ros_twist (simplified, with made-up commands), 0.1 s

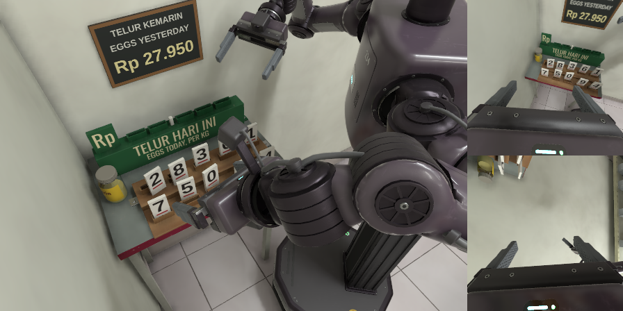R 393 -1 419, 36 84 -40, -93 35 -9, 110. L 389 348 421, 63 -46 -63, -62 -78 -4, 110. Base. Camera 294 621 809, 14 -65 -74, -99 -17 -4

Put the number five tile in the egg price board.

right_twist: {linear: {x: 0.017, y: 0.063, z: -0.009}, angular: {x: 0.30, y: 0.82, z: -0.19}}
right_gripper: {position: 0.110}
left_twist: {linear: {x: 0.000, y: 0.000, z: 0.000}, angular: {x: 0.00, y: 0.00, z: 0.00}}
left_gripper: {position: 0.110}
cmd_vel: {linear: {x: 0.000, y: 0.000}, angular: {z: 0.00}}
